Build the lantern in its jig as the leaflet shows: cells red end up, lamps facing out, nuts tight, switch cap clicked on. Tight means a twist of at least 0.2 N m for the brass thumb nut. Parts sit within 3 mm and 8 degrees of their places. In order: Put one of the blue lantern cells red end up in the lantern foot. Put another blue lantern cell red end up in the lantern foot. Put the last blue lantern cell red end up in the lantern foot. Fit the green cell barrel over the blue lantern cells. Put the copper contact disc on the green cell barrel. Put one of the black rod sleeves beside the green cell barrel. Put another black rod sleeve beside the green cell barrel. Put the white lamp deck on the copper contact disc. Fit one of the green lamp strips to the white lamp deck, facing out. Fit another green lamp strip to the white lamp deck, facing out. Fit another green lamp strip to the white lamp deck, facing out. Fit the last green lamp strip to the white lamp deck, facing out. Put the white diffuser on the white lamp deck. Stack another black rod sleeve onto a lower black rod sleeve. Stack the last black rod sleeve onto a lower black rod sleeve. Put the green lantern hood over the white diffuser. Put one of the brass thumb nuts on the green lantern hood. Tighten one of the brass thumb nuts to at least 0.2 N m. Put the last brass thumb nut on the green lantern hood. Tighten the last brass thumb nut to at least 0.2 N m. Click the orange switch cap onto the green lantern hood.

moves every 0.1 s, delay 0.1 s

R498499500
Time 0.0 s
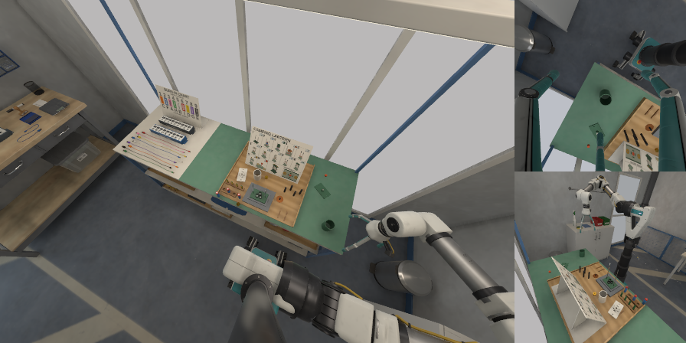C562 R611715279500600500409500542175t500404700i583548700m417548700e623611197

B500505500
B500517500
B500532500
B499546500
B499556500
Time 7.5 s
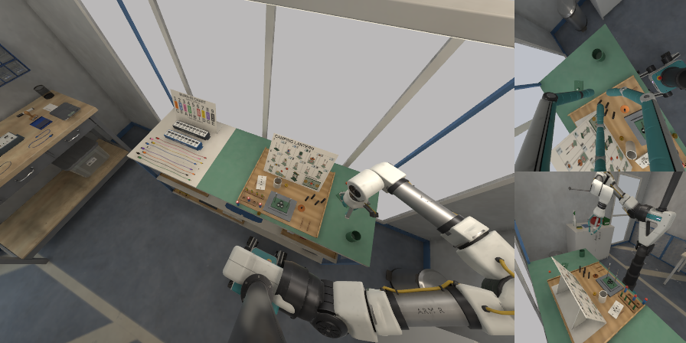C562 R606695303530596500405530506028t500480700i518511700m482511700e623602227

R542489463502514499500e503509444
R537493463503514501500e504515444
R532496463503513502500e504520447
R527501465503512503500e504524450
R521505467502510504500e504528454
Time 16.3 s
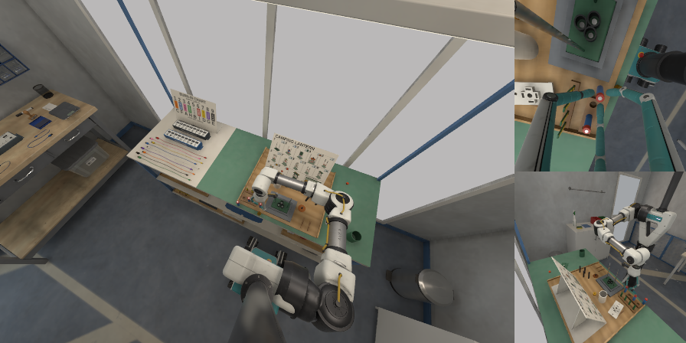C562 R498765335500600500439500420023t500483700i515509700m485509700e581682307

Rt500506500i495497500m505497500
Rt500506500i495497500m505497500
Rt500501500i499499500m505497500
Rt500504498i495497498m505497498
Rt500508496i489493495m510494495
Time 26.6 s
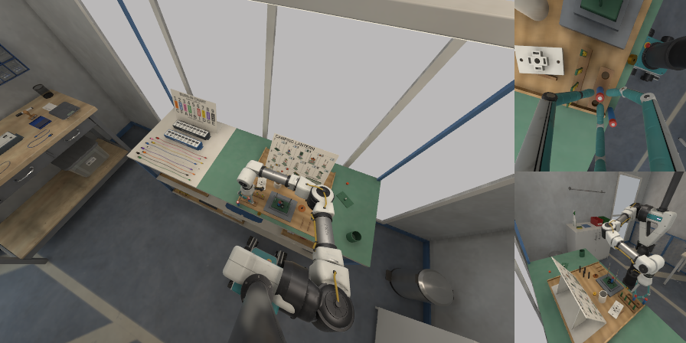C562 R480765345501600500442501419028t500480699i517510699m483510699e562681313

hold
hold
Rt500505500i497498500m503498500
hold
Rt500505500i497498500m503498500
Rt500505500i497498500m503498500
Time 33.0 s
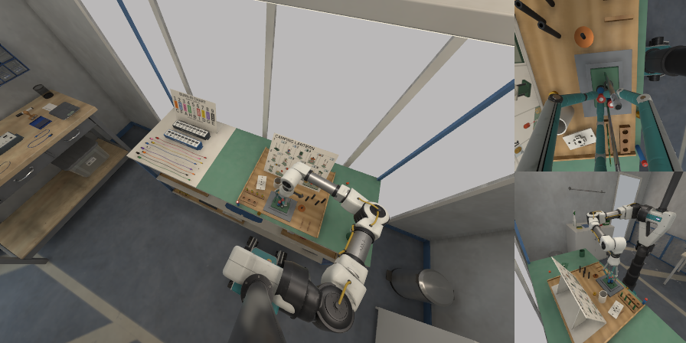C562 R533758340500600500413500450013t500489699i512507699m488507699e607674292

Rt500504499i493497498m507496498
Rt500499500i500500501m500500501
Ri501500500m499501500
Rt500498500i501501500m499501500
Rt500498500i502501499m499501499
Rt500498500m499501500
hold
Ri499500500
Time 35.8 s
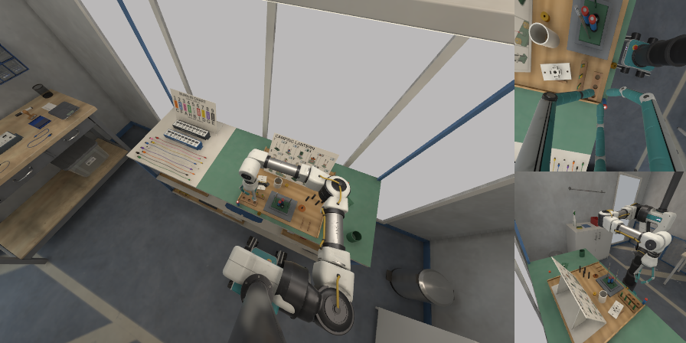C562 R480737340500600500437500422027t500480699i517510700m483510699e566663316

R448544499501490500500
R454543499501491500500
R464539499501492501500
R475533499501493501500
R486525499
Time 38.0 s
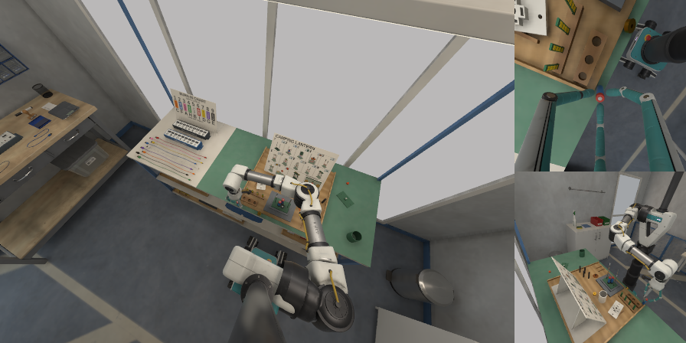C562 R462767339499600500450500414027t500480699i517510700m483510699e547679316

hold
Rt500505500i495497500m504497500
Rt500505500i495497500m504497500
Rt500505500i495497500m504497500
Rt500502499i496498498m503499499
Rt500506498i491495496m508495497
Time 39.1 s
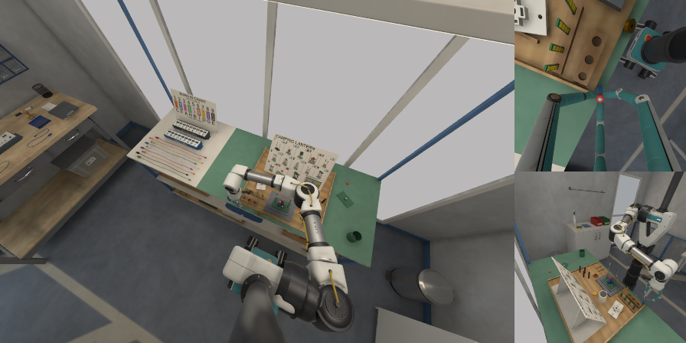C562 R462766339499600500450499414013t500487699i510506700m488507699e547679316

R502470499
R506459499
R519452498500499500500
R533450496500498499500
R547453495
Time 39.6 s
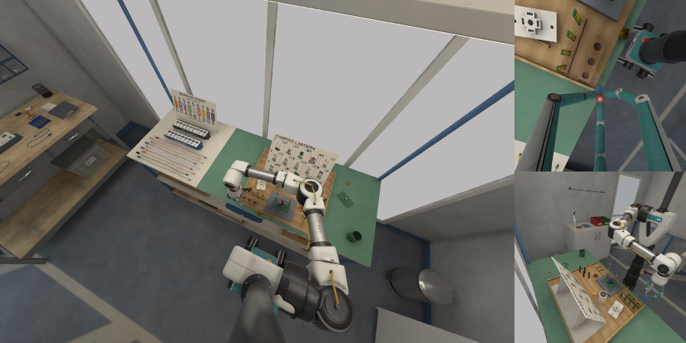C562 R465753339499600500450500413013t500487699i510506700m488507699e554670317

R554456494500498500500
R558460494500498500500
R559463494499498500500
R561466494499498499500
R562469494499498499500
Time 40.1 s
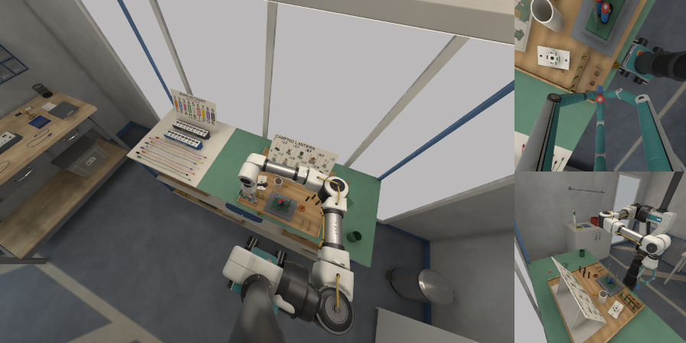C562 R488736337499600501453500412013t500487699i510506700m489507699e577661313

R563472494500497499500
R564475494
R565480494500498500500
R566487494499498499500
R563501494499498499500
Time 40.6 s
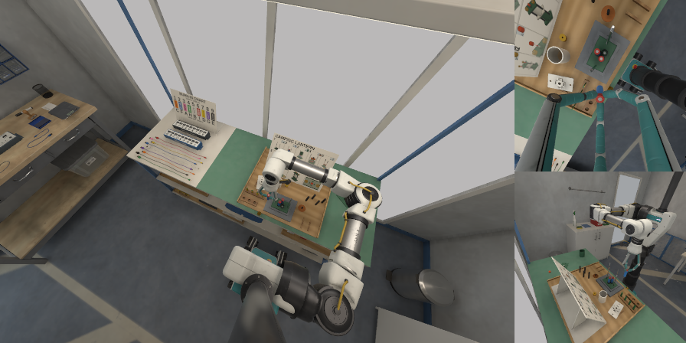C562 R515725335499600501455500410013t500487699i510506700m489507699e600656300

R557516495499498499500
R539533496
R521544498
R506549499500499499500i486492494m513491494
R499548500
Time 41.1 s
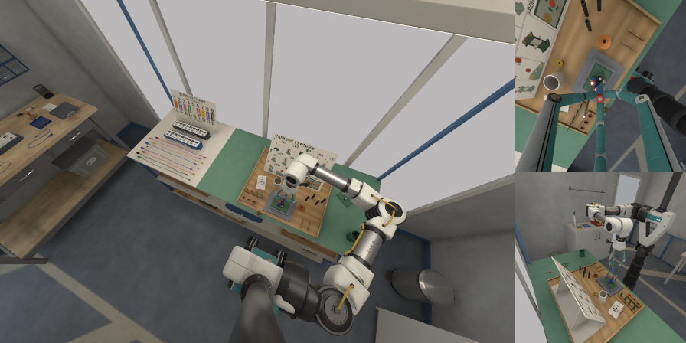C562 R533735334499600500457499410013t500487699i510506700m489507699e610663291

R498540499
R498532499t500506498i490495496m509494496
R499523499
R499516499t500507498
Ri491495497
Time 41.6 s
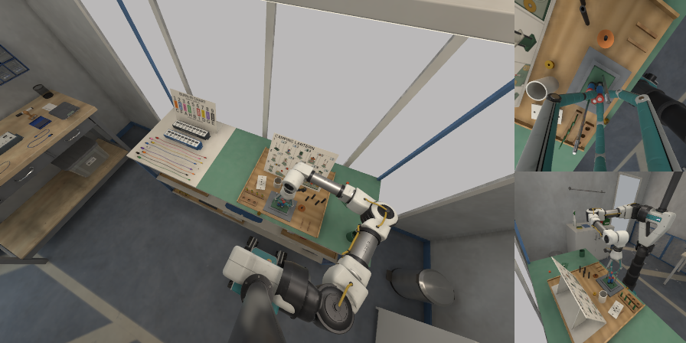C562 R533751334500600500458500409013t500487699i510506699m488507699e610670290

hold
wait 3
R498499500
hold
R497499500
hold
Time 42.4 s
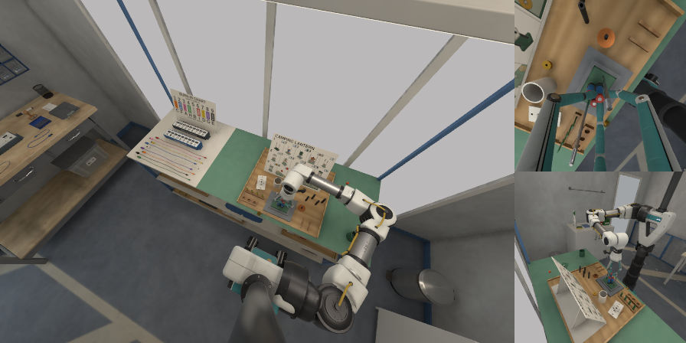C562 R533752334500600500458500409013t500487699i510506700m488507699e610670290

Ri491494496
hold
hold
R499500499
R500501499
R500503498
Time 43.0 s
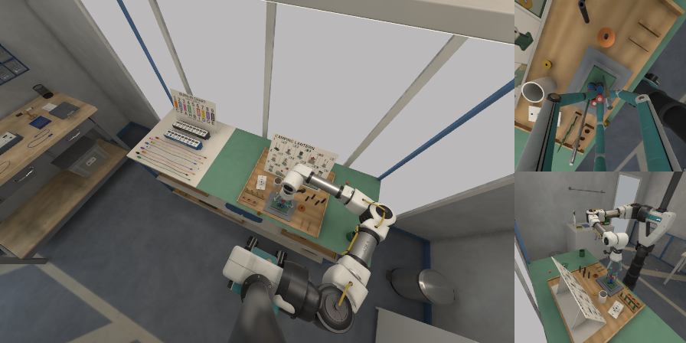C562 R533752334500600500458500409013t500487699i510506699m488507699e610670290

R499503499
R499503499
R498503500
R499503499
R499504499
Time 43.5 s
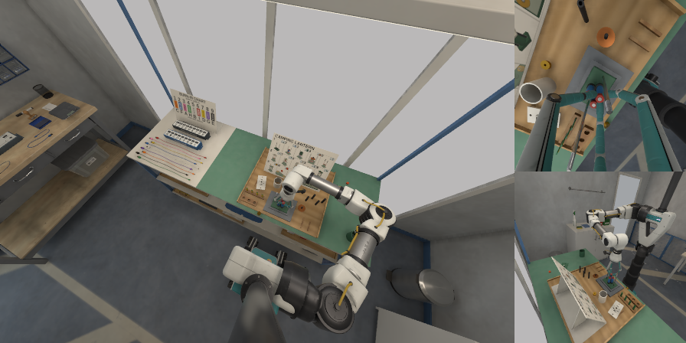C562 R533754334500600500458500409013t500487699i510506699m488507699e610671290

R499504499
R499505500
R499505500
R499505500
hold
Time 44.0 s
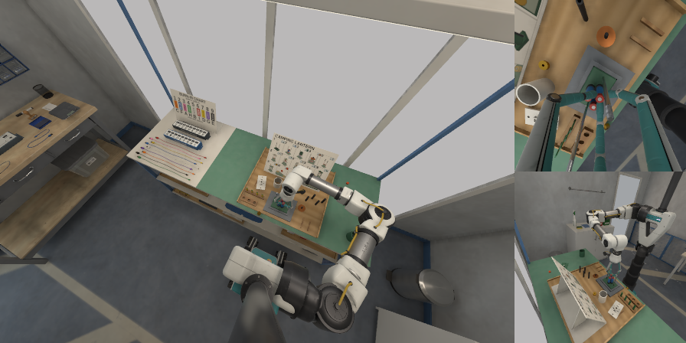C562 R533756334500600500458500409013t500487699i510506699m488507699e609673289

R498501500
R498500500
hold
hold
hold
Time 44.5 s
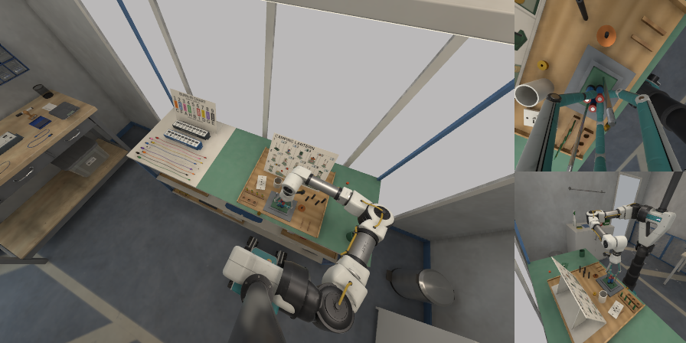C562 R533757334500600500458500409013t500487699i510506699m488507699e609673290

Rt500504499i496497499m505497499
Rt500501500i500500501m500500501
Rt500499500i501500500m499500500
Rt500498500i501501500m499501500
Rt500498500i502501499m498501499
Rt500498500
hold
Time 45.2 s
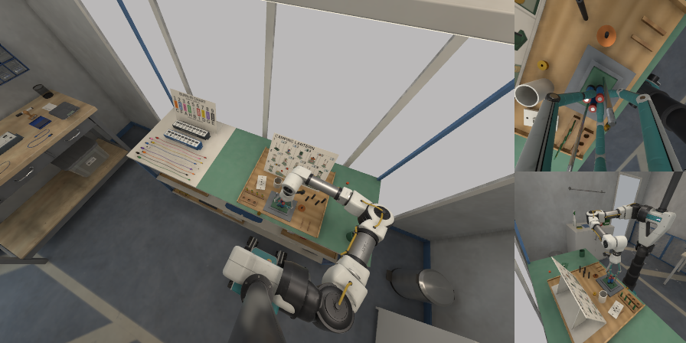C562 R533757334500600500458500409019t500484700i513507700m486508699e609673290

hold
R499495499
R500488499
R507481496i501501500
R520477490
R535478483t500495500i506503500m496502501
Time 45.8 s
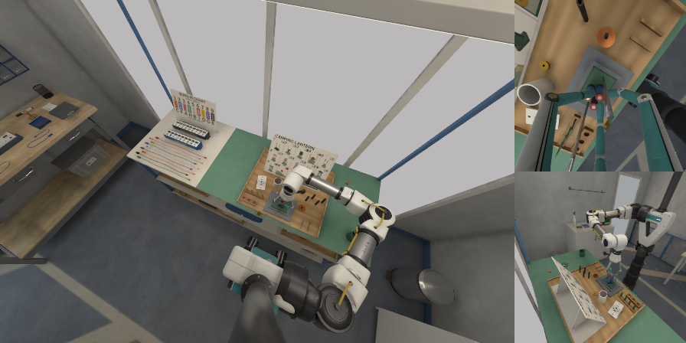C562 R535753333500600500458500409021t500483700i514508699m485509699e612670288

R549481477t500489500i510506500m491505501
R558486473t500484500i514508500m486508500e542484445
R562490471t500483500i515509500m484509500
R563493470499501500500t500485500i514508500m486508500
R563495471
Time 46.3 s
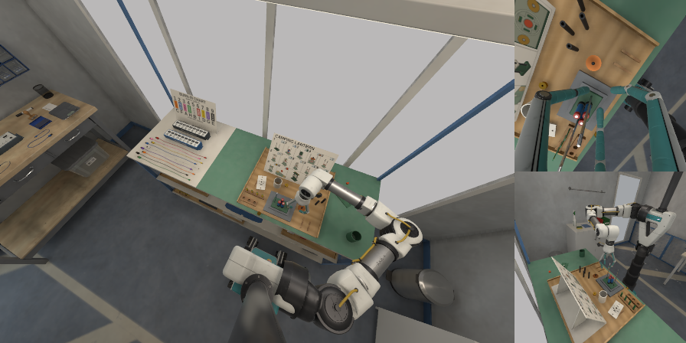C562 R556748324500600501458500409059t500464700i531518700m469518699e628665266

R563497471
R563499471
R563500471
R563501471
R562503471e510490435
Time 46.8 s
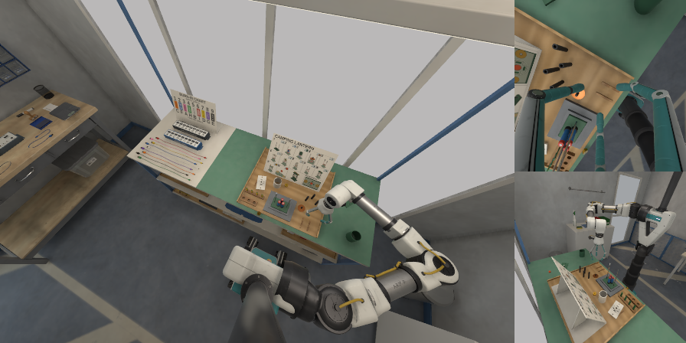C562 R583747312499600500457500410073t500457700i537522700m463521700e636663239

R562504471
R563505471500501499500
R563506471
R563509471
R562511471
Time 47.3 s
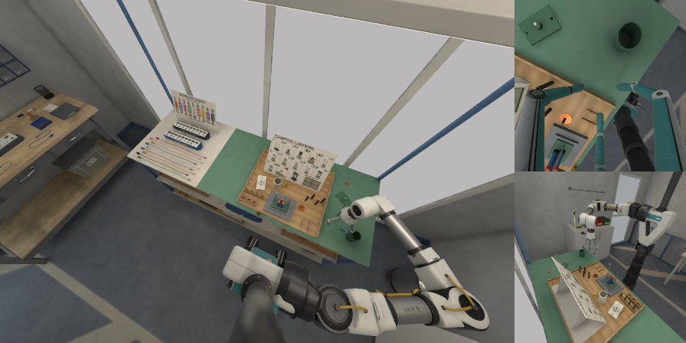C562 R610750300499600500457500410073t500457700i537522699m463521700e637660215

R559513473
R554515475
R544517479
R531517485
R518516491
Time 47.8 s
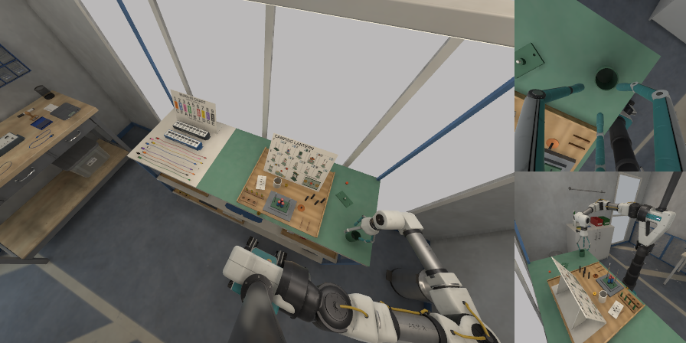C562 R633757290499600500456500410073t500457700i537522699m463521700e635660204

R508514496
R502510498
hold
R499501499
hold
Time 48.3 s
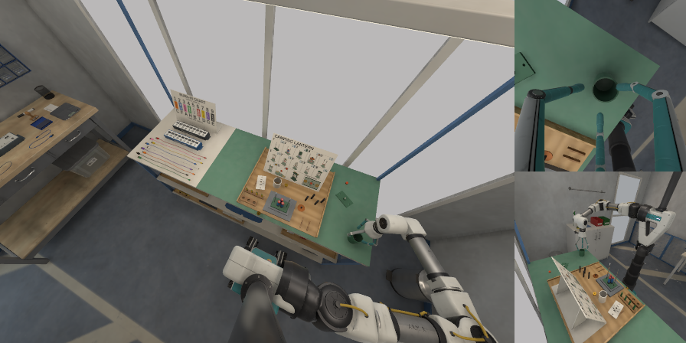C562 R636762288500600500456500410073t500457700i537522700m463521700e635660204

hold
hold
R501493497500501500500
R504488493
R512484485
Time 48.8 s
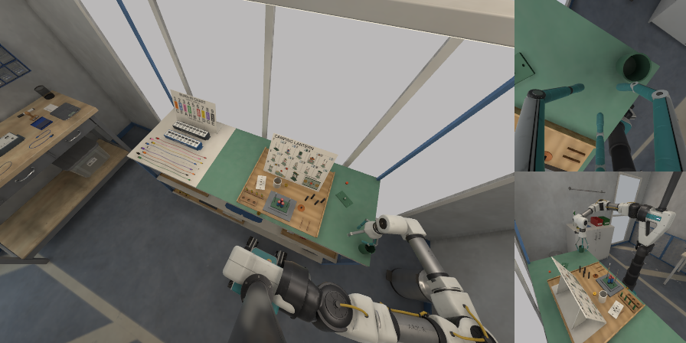C562 R637761288500600500456500410073t500457700i537522700m463521700e635660203

R519485477
R526490470
R528497467500501500500
R523504472
R515509481
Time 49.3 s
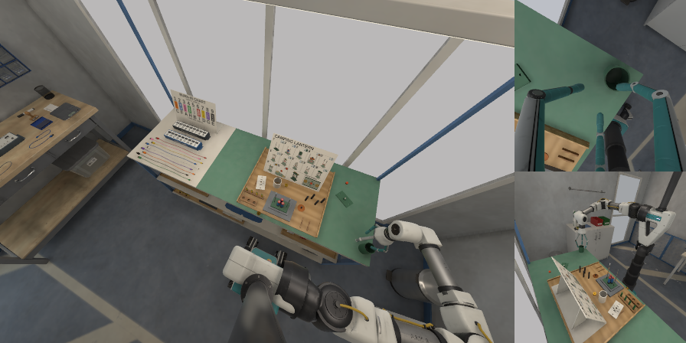C562 R646757278500600500455500411073t500457700i537522699m463521700e632657193

R507511490
R502511495
hold
hold
R499500500
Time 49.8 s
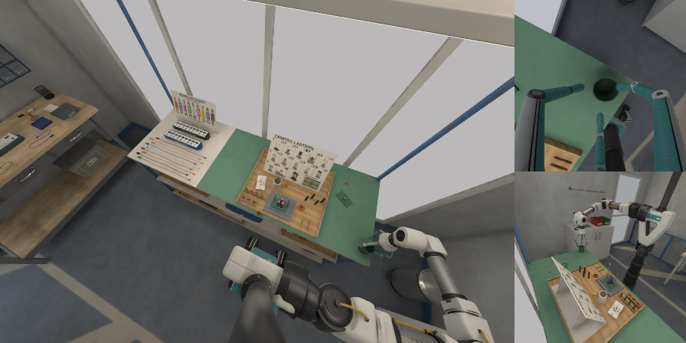C562 R649762274500600500455500411073t500457700i537522700m463521700e632657192

hold
hold
hold
R501501497
R503503494
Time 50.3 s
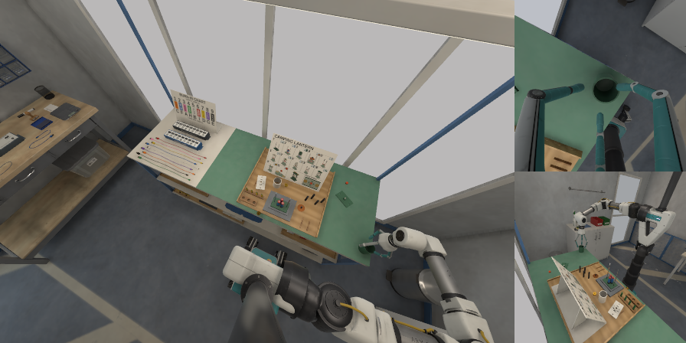C562 R649762274500600500455500411073t500457700i537522699m463521700e632658192

R506507491
R506510491
R504511493
R501511496
R499509499
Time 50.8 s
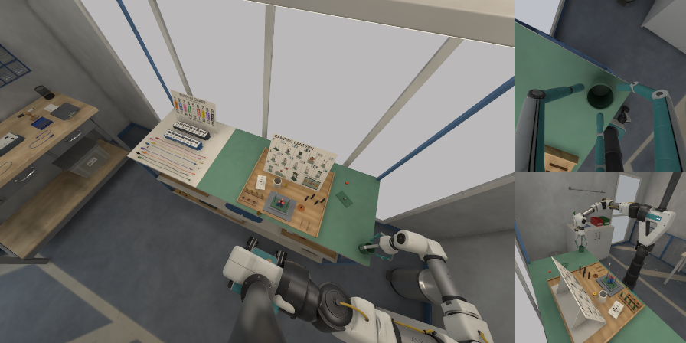C562 R652766271500600500455500411073t500457700i537522700m463521700e631658192

R498507500
hold
hold
hold
Rt500503500i498499500m503499500
Rt500505500i496497500m505498500
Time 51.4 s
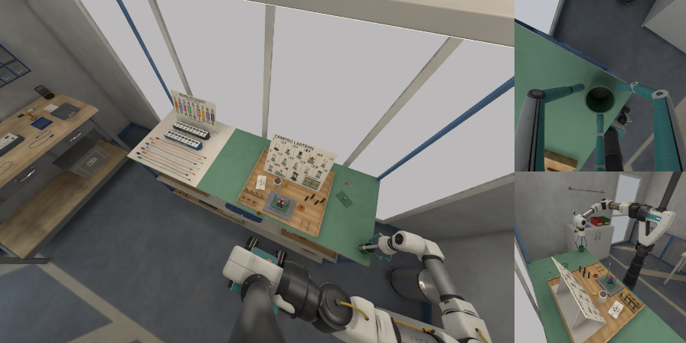C562 R652769271500600500455500411072t500458700i537521700m463521700e632658193

Rt500505500
Rt500505500i496497500m504497500
Rt500505500i495498500m504497500
Rt500505500i495498500m504497500
Rt500505500i495498500m505497500
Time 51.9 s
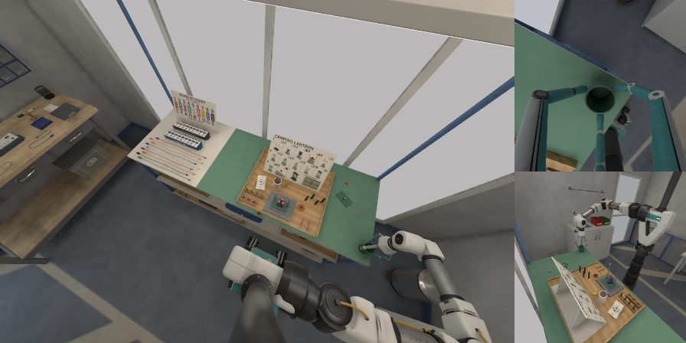C562 R652769272500600500455500411057t500466700i530518700m470517700e632658193

Rt500503499i497498499m504498499
Rt500509498i489493497m512493497
Rt500515496i481488494m520489494
Rt500518496i478487494m522487494
Rt500517496
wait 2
R499491499
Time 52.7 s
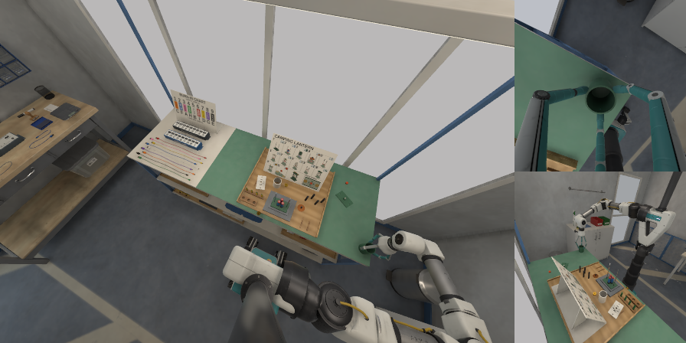C562 R652769271500600500455500411053t500468699i529517699m472517699e632658193

R498483500
R496470501
R491461503
R480455510
R466454517
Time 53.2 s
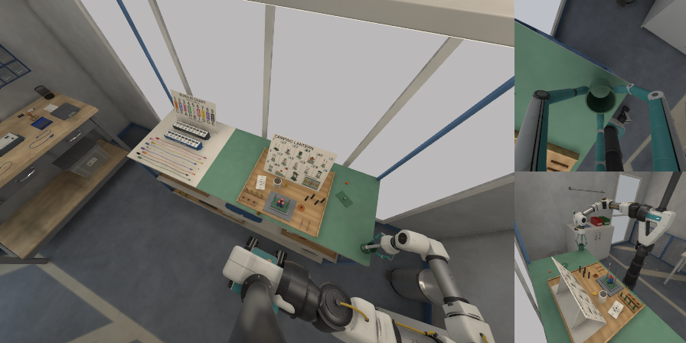C562 R650759272500600500455500411053t500468699i529517699m472517699e630656190

R455457523499499500500
R449460527
R446463529
R445465529
R445467529
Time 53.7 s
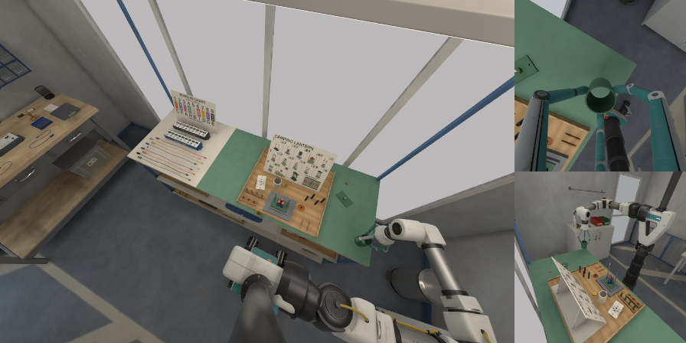C562 R632742282500600500456500410053t500468699i529517699m472517699e633656196

R444468528
R444469529
R443470529500499500500
R443471530
R442472530e506487551
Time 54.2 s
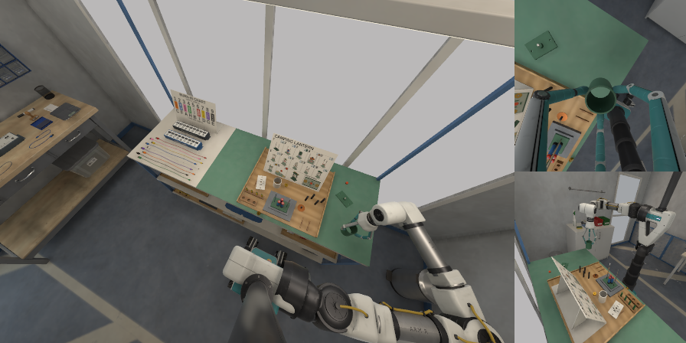C562 R609730294500600500456500410053t500468699i529517699m472517699e636658213

R442472530
R443472529
R442474529
R442475530
R441476530500499501500
